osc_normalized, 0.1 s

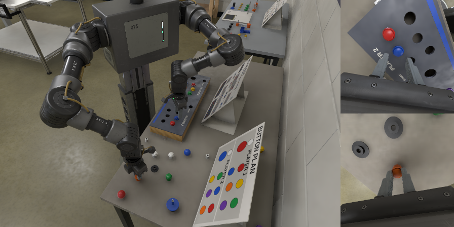R 486 -296 39, 0 0 -100, 98 18 0, 21. L 310 53 95, 0 1 -100, -97 25 0, 40. Base. Camera 975 -429 907, -60 38 -70, 55 84 -1

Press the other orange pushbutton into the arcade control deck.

[0.000, 0.000, 0.000, 0.000, 0.000, 0.000, 0.99, 0.032, 0.132, 0.025, -0.001, -0.001, 0.077, 0.27, 0.000, 0.000, 0.000]
